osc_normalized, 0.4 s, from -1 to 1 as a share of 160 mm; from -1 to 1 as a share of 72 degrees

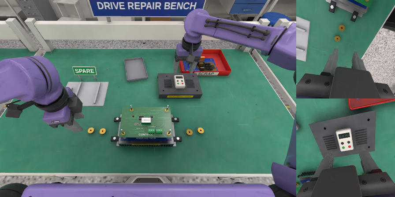R 580 -161 137, 0 0 -100, 0 -100 0, 64. L 303 229 170, 0 0 -100, -98 -18 0, 36. Base. Head 0 56. Camera 121 1 572, 57 0 -82, 0 -100 0

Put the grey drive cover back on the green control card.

[-0.001, -0.003, -0.017, 0.000, 0.000, 0.000, -0.36, 0.000, 0.000, 0.000, 0.000, 0.000, 0.000, 0.23, 0.000, 0.000, 0.000, 0.000, 0.000]
